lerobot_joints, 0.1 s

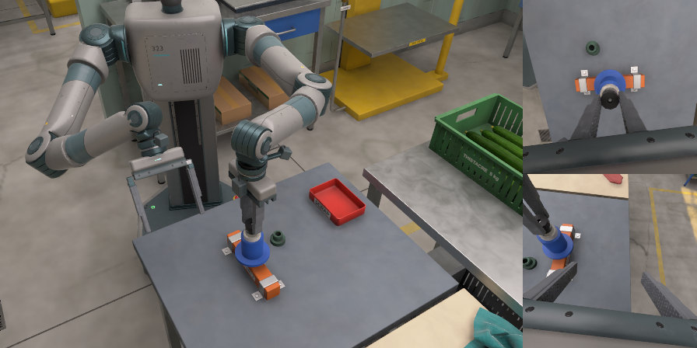R joints 71 20 -55 106 -133 99 48, 714 -36 182, 56 18 -81, 30 -95 0, 128. L joints 92 19 -77 62 -95 103 158, 757 153 178, 0 0 -100, 90 44 0, 35. Torso joints 650. Base. Camera 1549 45 1049, -74 12 -66, 16 99 1
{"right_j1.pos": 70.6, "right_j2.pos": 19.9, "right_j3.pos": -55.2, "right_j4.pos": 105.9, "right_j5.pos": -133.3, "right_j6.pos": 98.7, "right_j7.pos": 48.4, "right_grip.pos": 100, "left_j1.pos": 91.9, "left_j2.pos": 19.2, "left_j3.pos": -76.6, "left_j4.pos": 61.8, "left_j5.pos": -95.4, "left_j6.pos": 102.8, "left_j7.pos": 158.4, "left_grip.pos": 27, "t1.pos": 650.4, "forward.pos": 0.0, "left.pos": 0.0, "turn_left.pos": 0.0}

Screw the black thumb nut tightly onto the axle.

{"right_j1.pos": 70.6, "right_j2.pos": 19.9, "right_j3.pos": -55.2, "right_j4.pos": 105.8, "right_j5.pos": -133.3, "right_j6.pos": 98.7, "right_j7.pos": 48.3, "right_grip.pos": 100, "left_j1.pos": 91.4, "left_j2.pos": 19.2, "left_j3.pos": -76.8, "left_j4.pos": 61.9, "left_j5.pos": -95.6, "left_j6.pos": 102.3, "left_j7.pos": 158.4, "left_grip.pos": 18, "t1.pos": 650.3, "forward.pos": 0.0, "left.pos": 0.0, "turn_left.pos": 0.0}
